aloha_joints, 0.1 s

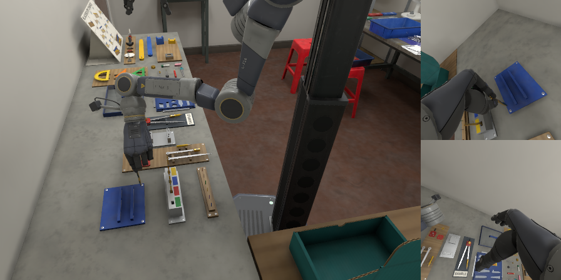R joints -77 65 53 116 -64 -98 -19, 428 -43 468, 0 0 -100, 100 0 0, 96, tips 15 -12 123, 21 106 124, 4 106 125, -13 107 122, -28 104 102. L joints -10 20 -4 66 -32 -102 116, 444 244 106, 1 0 -100, 26 -97 0, 0, tips 15 -36 125, 17 -51 125, 7 -44 70, -10 -40 63, -22 -39 57. Torso joints 766. Base. Camera 187 850 700, 5 -78 -62, -100 -7 0
[-0.167, 0.343, -0.066, 1.151, -0.558, -1.785, 2.025, 0.00, 0.015, -0.036, 0.125, 0.017, -0.051, 0.125, 0.007, -0.044, 0.070, -0.010, -0.040, 0.063, -0.022, -0.039, 0.057, -1.349, 1.140, 0.919, 2.023, -1.117, -1.715, -0.332, 1.00, 0.015, -0.012, 0.123, 0.021, 0.106, 0.124, 0.004, 0.106, 0.125, -0.013, 0.107, 0.122, -0.028, 0.104, 0.102, 0.766, 0.000, 0.000, 0.000]

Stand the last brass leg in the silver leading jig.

[-0.171, 0.318, -0.072, 1.229, -0.576, -1.811, 2.023, 0.00, 0.015, -0.041, 0.124, 0.017, -0.048, 0.125, 0.007, -0.044, 0.071, -0.010, -0.040, 0.063, -0.021, -0.039, 0.057, -1.349, 1.140, 0.919, 2.023, -1.117, -1.715, -0.332, 1.00, 0.015, -0.012, 0.123, 0.021, 0.106, 0.124, 0.004, 0.106, 0.125, -0.013, 0.107, 0.122, -0.028, 0.104, 0.102, 0.766, 0.000, 0.000, 0.000]
